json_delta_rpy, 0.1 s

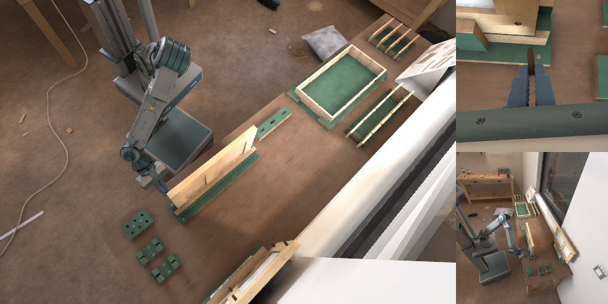R 457 -390 73, 63 -14 -77, -10 -99 10, 7. Base. Camera 755 -457 1041, -19 34 -92, 81 59 5

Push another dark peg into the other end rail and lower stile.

{"arm": {"position": {"x": 6.3, "y": 4.0, "z": -0.8}, "rotation": {"roll": 1.4, "pitch": -1.4, "yaw": -1.8}, "grip": 0.00}}
